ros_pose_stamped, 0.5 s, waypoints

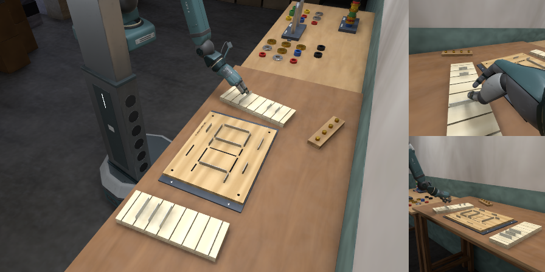R 151 -593 74, 50 -35 -79, -54 -84 4, 5, tips 15 32 124, 16 61 125, 6 44 74. Base. Camera -782 -1143 769, 58 48 -66, 64 -77 0
pose: {position: {x: 0.1509, y: -0.5935, z: 0.0737}, orientation: {x: 0.910, y: -0.261, z: 0.305, w: 0.107}}
gripper: {position: 0.0051}
thumb: {thumb_x: 0.0154, thumb_y: 0.0324, thumb_z: 0.1244}
index: {index_x: 0.0159, index_y: 0.0610, index_z: 0.1252}
middle: {middle_x: 0.0064, middle_y: 0.0440, middle_z: 0.0743}
base: {forward: 0.0000, left: 0.0000, turn_left: 0.000}

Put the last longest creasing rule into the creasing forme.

pose: {position: {x: 0.1628, y: -0.5866, z: 0.0578}, orientation: {x: 0.901, y: -0.272, z: 0.323, w: 0.103}}
gripper: {position: 0.0054}
thumb: {thumb_x: 0.0154, thumb_y: 0.0322, thumb_z: 0.1244}
index: {index_x: 0.0158, index_y: 0.0609, index_z: 0.1251}
middle: {middle_x: 0.0063, middle_y: 0.0441, middle_z: 0.0744}
